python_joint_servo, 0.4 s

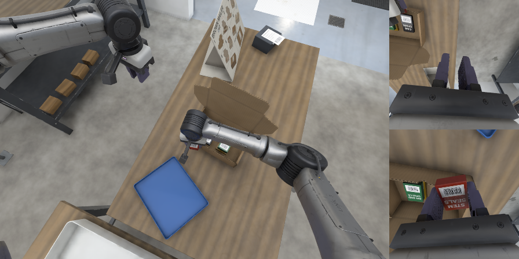R joints 50 13 -78 92 51 -92 82, 440 18 937, 0 0 -100, 13 99 0, 43. L joints 101 36 -104 94 98 -84 28, 560 187 1194, 0 3 -100, 47 88 3, 20. Torso joints 494. Base. Head 3 68. Camera 217 3 1618, 38 2 -93, 6 -100 0
right.servo_j([0.870, 0.227, -1.363, 1.607, 0.897, -1.610, 1.424])
right.gripper.move(0.043)
left.servo_j([1.770, 0.636, -1.819, 1.645, 1.704, -1.458, 0.488])
left.gripper.move(0.020)
torso.move(0.494)
base.move(0.000, 0.000, 0.000)
head.move(0.058, 1.183)

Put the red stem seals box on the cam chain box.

right.servo_j([0.880, 0.294, -1.255, 1.458, 0.912, -1.563, 1.522])
right.gripper.move(0.033)
left.servo_j([1.770, 0.638, -1.820, 1.647, 1.704, -1.460, 0.489])
